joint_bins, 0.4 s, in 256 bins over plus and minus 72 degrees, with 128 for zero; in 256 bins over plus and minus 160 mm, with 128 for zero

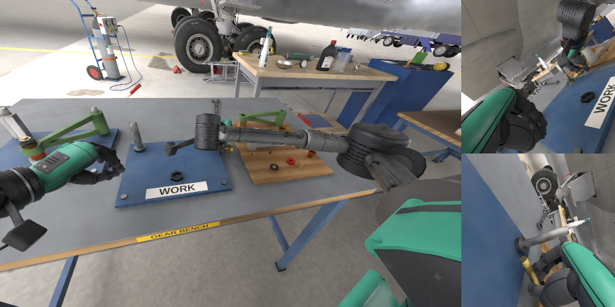R joints 86 56 -82 118 26 -102 66, 546 -285 22, 5 -48 -87, 93 -29 21, 6, tips 15 35 124, 24 54 126, 7 57 125, -10 41 57, -21 41 52. L joints -67 125 64 119 -9 -10 99, 532 10 55, 36 -47 -80, -48 65 -59, 0, tips 15 -41 123, 21 -51 125, 4 -50 125, -12 -51 122, -27 -53 110. Torso joints 178. Base. Head -31 30. Camera 170 -47 371, 62 -45 -64, -51 -86 11

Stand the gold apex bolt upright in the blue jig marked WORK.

130 137 138 135 149 143 130 0 128 131 127 128 126 127 128 126 128 128 129 127 128 128 128 128 128 128 128 128 128 128 0 128 128 128 128 128 128 128 128 128 128 128 128 128 128 128 128 128 128 128 128 128
